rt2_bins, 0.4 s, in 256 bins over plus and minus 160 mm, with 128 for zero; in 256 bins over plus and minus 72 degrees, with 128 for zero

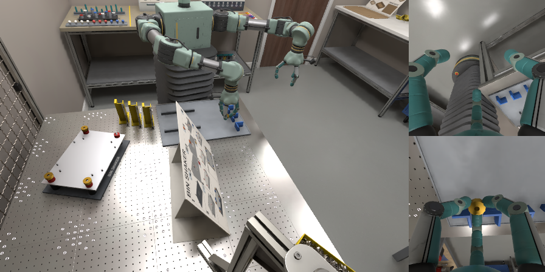R 547 37 71, 0 0 -100, -72 69 0, 22, tips 0 -19 146, 17 9 146, -16 10 146. L 487 426 178, 0 0 -100, 97 -23 0, 94, tips 0 55 146, 47 -27 147, -47 -27 147. Base. Camera 1299 -460 767, -65 33 -69, 40 91 6

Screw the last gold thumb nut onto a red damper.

0 124 72 178 128 127 170 243 128 128 128 128 128 128 128 128 128 128 128 128 128 128 128 88 128 128 128 128 128 128 128 128 128 128 128 128
